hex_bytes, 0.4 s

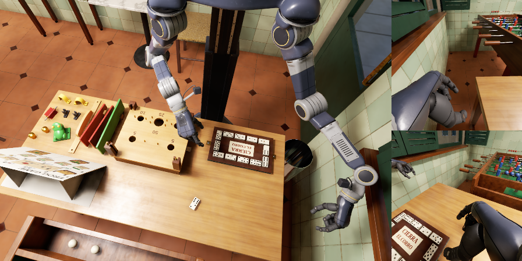R 41 826 429, 56 83 0, 0 0 -100, 46, tips 15 5 124, 15 88 125, 7 44 74, -10 40 66, -21 39 59. L 476 896 113, -56 83 -5, -8 0 100, 26, tips 15 -18 124, 15 -76 126, 6 -43 74, -10 -41 66, -21 -39 60. Base. Camera 1789, 2 88 48, 100 -2 0

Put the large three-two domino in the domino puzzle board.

done
